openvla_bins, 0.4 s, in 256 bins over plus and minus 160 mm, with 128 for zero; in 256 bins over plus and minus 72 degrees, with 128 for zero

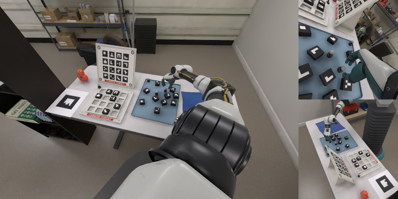R 140 -106 932, -1 62 78, -74 -53 42, 32, tips 15 24 125, 24 70 126, 6 70 125, -10 41 66, -22 39 59. Base. Head -50 51. Camera 732, 0 -62 -78

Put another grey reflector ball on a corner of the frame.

127 129 130 128 128 128 83 128 128 128 128 128 128 128 128 128 128 128 128 128 128 128 128 128 128 128 128
